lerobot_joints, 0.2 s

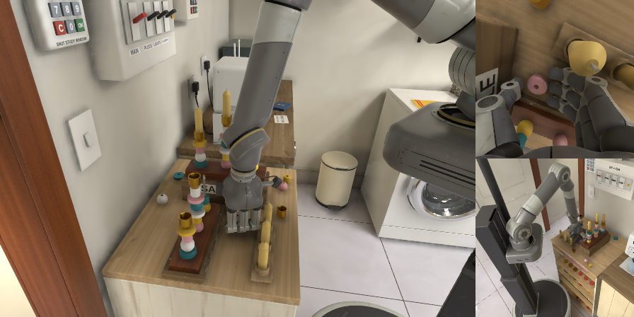R joints -38 53 7 115 -57 19 -61, 414 304 13, 11 -7 -99, -85 50 -13, 49, tips 0 -73 176, 30 -3 167, 0 -1 170, -30 -4 167. Torso joints 892. Base. Camera -44 728 564, 65 -59 -48, -66 -75 2
{"j1.pos": -38.3, "j2.pos": 52.8, "j3.pos": 7.3, "j4.pos": 114.8, "j5.pos": -57.5, "j6.pos": 19.2, "j7.pos": -60.6, "grip.pos": 32, "thumb_x.pos": 0.0, "thumb_y.pos": -73.5, "thumb_z.pos": 176.2, "index_x.pos": 30.3, "index_y.pos": -3.4, "index_z.pos": 167.4, "middle_x.pos": 0.0, "middle_y.pos": -1.2, "middle_z.pos": 169.7, "ring_x.pos": -30.3, "ring_y.pos": -4.1, "ring_z.pos": 167.1, "t1.pos": 892.3, "forward.pos": 0.0, "left.pos": 0.0, "turn_left.pos": 0.0}

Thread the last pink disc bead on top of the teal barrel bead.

{"j1.pos": -38.3, "j2.pos": 53.0, "j3.pos": 7.3, "j4.pos": 114.8, "j5.pos": -57.5, "j6.pos": 19.1, "j7.pos": -60.6, "grip.pos": 31, "thumb_x.pos": 0.0, "thumb_y.pos": -64.5, "thumb_z.pos": 177.2, "index_x.pos": 30.3, "index_y.pos": -3.6, "index_z.pos": 167.2, "middle_x.pos": 0.0, "middle_y.pos": 1.8, "middle_z.pos": 171.7, "ring_x.pos": -30.3, "ring_y.pos": -4.3, "ring_z.pos": 167.1, "t1.pos": 892.2, "forward.pos": 0.0, "left.pos": 0.0, "turn_left.pos": 0.0}
